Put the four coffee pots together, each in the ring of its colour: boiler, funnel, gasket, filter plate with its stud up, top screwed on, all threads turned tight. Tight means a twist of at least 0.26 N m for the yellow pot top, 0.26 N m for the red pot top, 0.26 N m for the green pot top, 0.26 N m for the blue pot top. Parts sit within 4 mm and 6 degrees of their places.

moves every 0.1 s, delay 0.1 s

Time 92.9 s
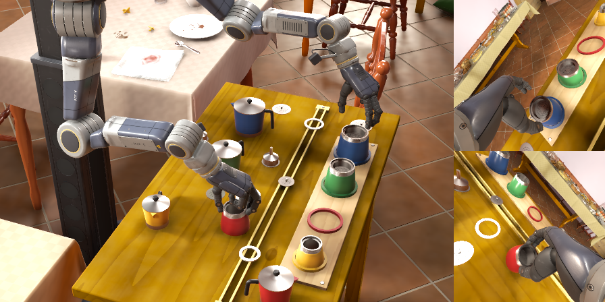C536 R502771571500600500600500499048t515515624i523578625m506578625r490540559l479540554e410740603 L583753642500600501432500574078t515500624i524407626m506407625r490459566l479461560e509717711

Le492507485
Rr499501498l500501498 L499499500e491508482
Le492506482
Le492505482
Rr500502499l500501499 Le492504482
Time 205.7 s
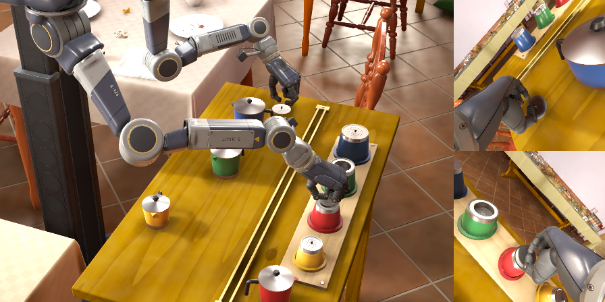C536 R558767572508600499599492493000t518537606i519554608m506545564r489542557l478541551e451714557 L541782704505600496425506566005t517468606i518438608m507457574r490460566l479461559e452741696

R498505500
R498504500502500500500
R499502499
R499501499t500503499i501497499
R499500499t500501500i500499500
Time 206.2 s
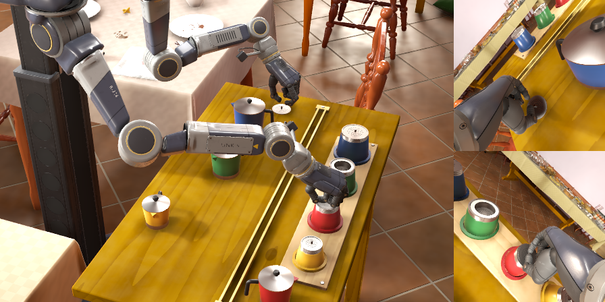C536 R558770572508600505599492493000t518537606i519554608m506545564r489542557l478541551e451715557 L541782704505600496425506566005t517468606i518438608m507457574r490460566l479461559e452741696

Rt500499500i500501500
Rt500498500i499502500
Rt500496500i499503499
Rt500495500i499504499
Rt500494502i499506500m500499505r500498503l500499501
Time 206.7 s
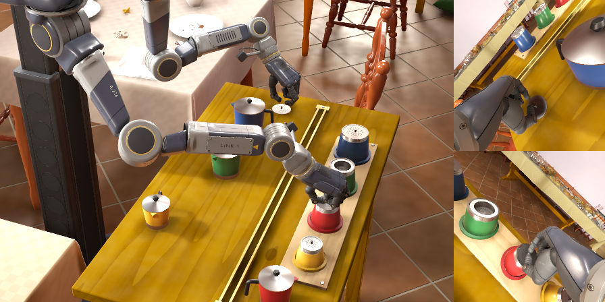C536 R558770572508600505599492493001t518535606i519556608m506545564r489542557l478541551e451715557 L541782704505600496425506566005t517468606i518438608m507457574r490460566l479461559e452741696

Rt500495501m500500504r500498506l501498505
R498499500t500495501m500498508l500499504
R499495500499500502500m500499505
R500489501497500505500r500500502l500500502
R500487501496501505500t500502501m500500502r501500502
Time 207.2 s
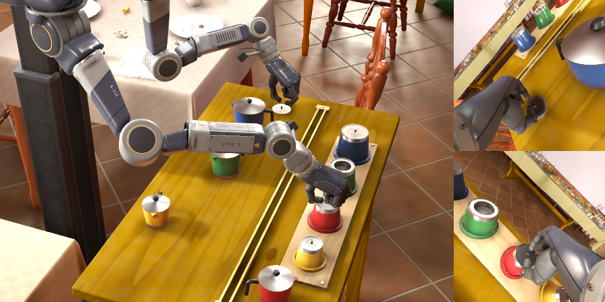C536 R558769572506600504600495493009t518528606i518562608m506543572r490540562l478540555e451714557 L541782704505600496425506566005t517468606i518438608m507457574r490460566l479461559e452741696

R499489501497501505500t500504500m500500502
R499493501498500503500r500500502l501500502
Rr500500502
hold
Rl500500501
Rl500500501
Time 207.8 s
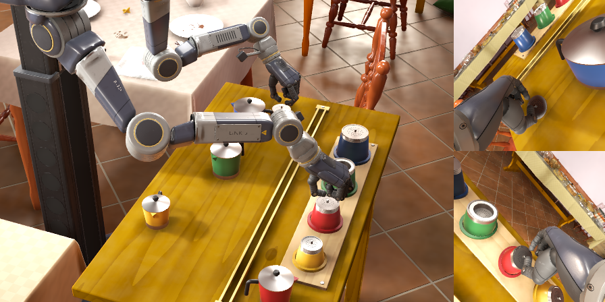C536 R558765572500600500600500492005t518532607i518562608m506543574r490540566l479539559e455710557 L541782704505600496425506566005t517468606i518438608m507457574r490460566l479461559e452741696

hold
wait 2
L498506500
L498512500
L498513500
L499509500500500500500
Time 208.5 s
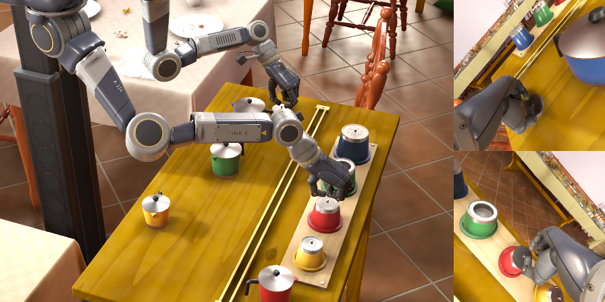C536 R558765572500600500600500492005t518532606i518562608m506543574r490540566l479539559e455710557 L541786704505600496425506566005t517468606i518438608m507457574r490460566l479461559e451741695

L499504500
hold
L499500500t500496500i500504500
Li500505500
Lt500496500
Li501505500
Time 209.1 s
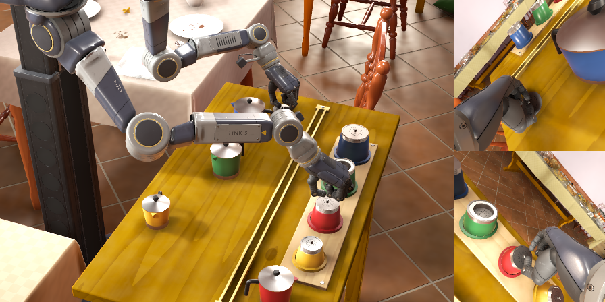C536 R558765572500600500600500492005t518532606i518562608m506543574r490540566l479539559e455710557 L541788704504600496425506566001t517465606i518441608m507457574r490460566l479461559e451741695

Li500501500
Lt500499500i500499500
Lt500502499i500501499
Lt501499499i501504498m500500498r500499498l500500498
Lt501498499i501506498m500500497r500500497
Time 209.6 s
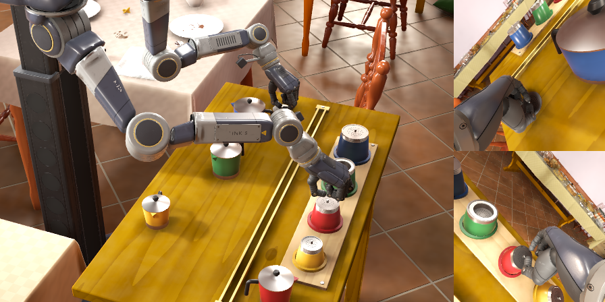C536 R558765572500600500600500492005t518532606i518562608m506543574r490540566l479539559e455710557 L541788704504600496425506566000t517463606i519443608m507456574r490460566l479461559e451741695

Lm500500497l501500497
Lt500497499m500500497r500500497
Lm500500497r500500497l501499497
Lm500500497
Lt500498499i500502499m500500497r500500497l500500498
Rt500497504i499504506m500500505 Lm500500497r500499498l500499498
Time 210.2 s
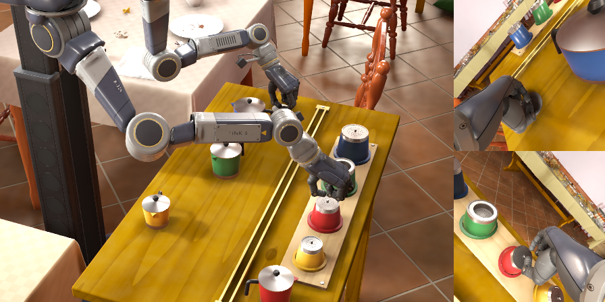C536 R558765572500600500600500492005t518532606i518562608m506543574r490540566l479539559e455710557 L541788704504600496425506566000t518463606i519446607m507456568r490460561l479460555e451741695

Rt500485514i500517515m499505523 Lm500499498
Rt501469518i502532517m498528544
Rt499464513i507537509m498549545
Rt499472504i505523502m499557528
Rt497485499i504510499m502536508
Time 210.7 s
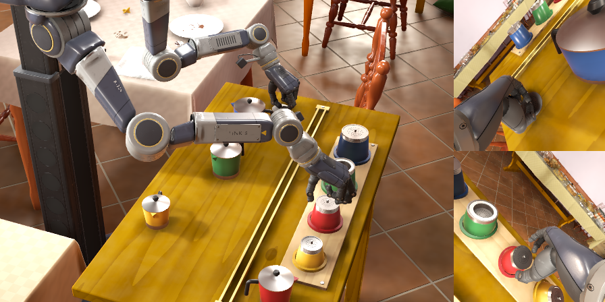C536 R558765572500600500600500492074t518499625i521599626m504577622r490540566l479539559e455710557 L541788704504600496425506566000t518463606i519446607m507455566r490459559l479459553e451741695

Rt498493498i502504499m502520500
hold
hold
R497490500 L500490497i500502500m500501501r500499500l500500501
R492481500 L502481491m500501502r500499501
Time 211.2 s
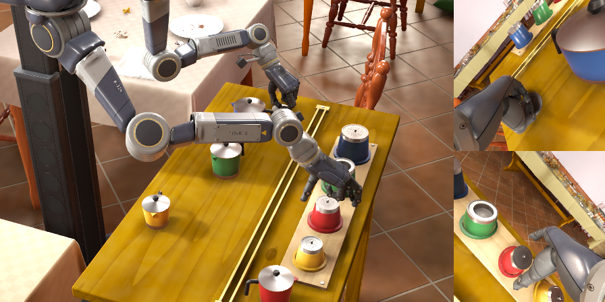C536 R558765572500600500600500492096t515488623i524603625m506606625r490540566l479539559e455710557 L541787704504600496425506566000t518463606i519446607m507455566r490459559l479459553e451741695

R475481500 L507478474
R456488501t500508501i500497500m500496500e465516483 L512480458r500500501l500501501
R444494502501498500500t500509501i500496500m500489500e455522485 L515482448500499500500
R440499502501496501500t500508501i500497500e449524491 L516483444
R439501502500492501500t499504500i500501499m500495500e447523497 L517485443
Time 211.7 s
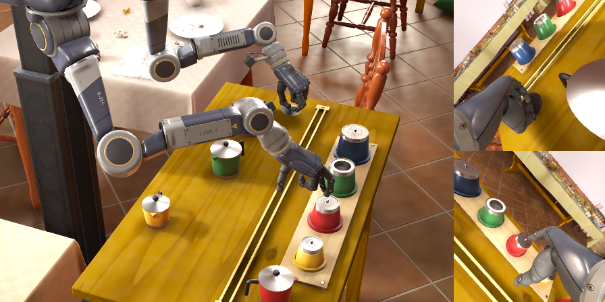C536 R539758572501600500600499494088t516496624i523597627m506599625r490540566l479539559e441717550 L547777685504600496424506565000t518463606i519446608m507457568r490459560l478460554e452741695

R439501503500489501500i500503498m500498500e445520501 L518486443499499499500
R438502503500487501500i500504498e444518505 L518486443
R438502503500486501500t500503500i500507498m500498500e443515510 L517485443
R438501503500485501500t500508501i500505499m500496500r500501498l500500498e443511514 L517485443500499499500i501503498
R438501503500485501500t501500500i501504498m501500500r499500500l500499500e444505515 L517485444t500497499i501504498r500500499
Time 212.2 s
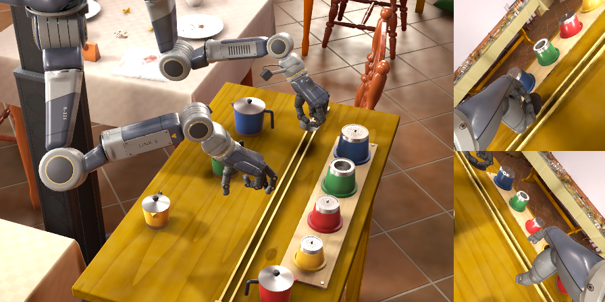C536 R506759574501600500599499515082t515499624i523597627m506595625r490540566l479539559e410728553 L557769653505600496424506564000t518463606i519446608m507457568r490459560l478460555e463739694

R439501503500486501500t500498500m500501500l500500501e443496511 L517486444499499499500m500499499l501499499
R439501503501486501500i501500499r500500501e442480495 L517486444t500496499m500499498r500499498
R439502503501487501500i500497499e439456475 L517486444i501504497r500499498l500499498
R439503503500490501500i500496500e441437466 L517487445500499499500m500500497r500499498
R443504502500494501500e451429470 L515493449t501496498r500499498
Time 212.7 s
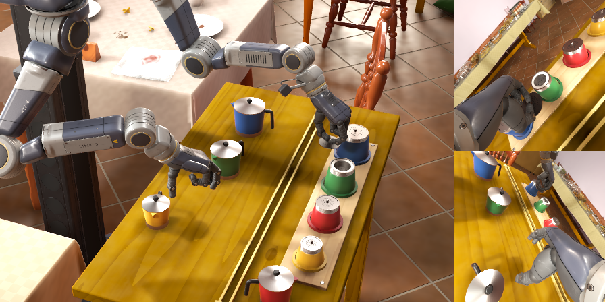C536 R474759575501600500592499539082t515499624i524597625m506595625r490540566l478539560e377720553 L567762622505600496423507563000t517463606i520447608m507456566r490458558l478459553e481732686

R450505502501498501500e466426472 L513501457499499499500
R465506502e484441478 L508509475
R481508502e497467486 L503514493
R493506502e503487492 L501512502i500504499l500500499
Re503496496 Lt501498499i500502499m500500501r500501500l501500500
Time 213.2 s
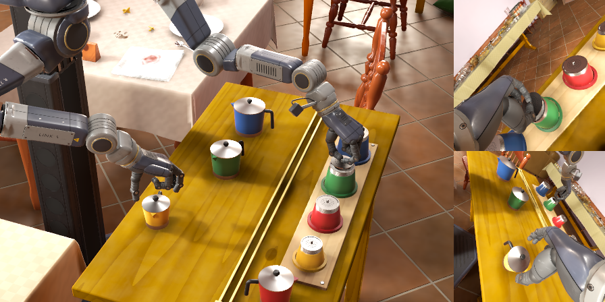C536 R455762576500600500591499541081t515499624i524595625m506595625r490540566l478539560e361689541 L571765606506600496422507563000t517463606i520447607m507456564r490457557l478459552e490725676

R499500501 Lm500500502r500501502l501500501
Lm500500503l501501502
Lr500501502
L499499502
hold
hold
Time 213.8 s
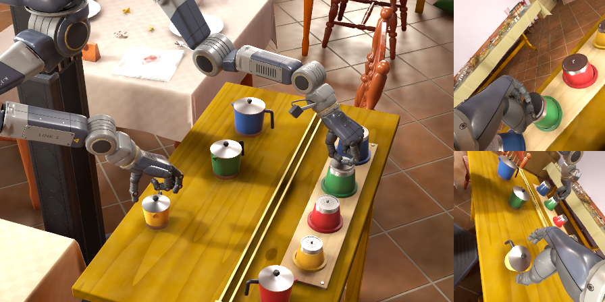C536 R455763576500600500591500541081t515499624i524595625m506595625r490540566l478539560e362688540 L571766607506600495422508563000t518463606i519447608m507456567r490459559l479460554e489725676

hold
hold
Lm500500501r499500501l500500501
R500500502 L500499502
hold
R499499502
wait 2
L499502502498499502500
